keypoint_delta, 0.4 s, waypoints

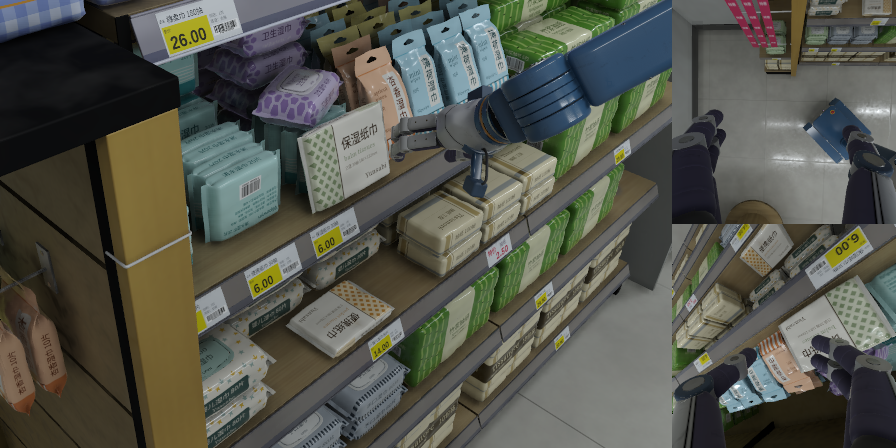R 142 488 834, -37 66 65, -93 -28 -24, 60, tips 0 -39 145, 12 38 147, -12 38 146. L 190 301 141, -28 95 17, 69 8 72, 126, tips 0 75 145, 12 -74 147, -12 -74 147. Camera 1681, 3 59 81, 100 -5 0

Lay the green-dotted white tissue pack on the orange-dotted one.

R491470514498530462496498497t500498500i500501500m500502500 L500500500
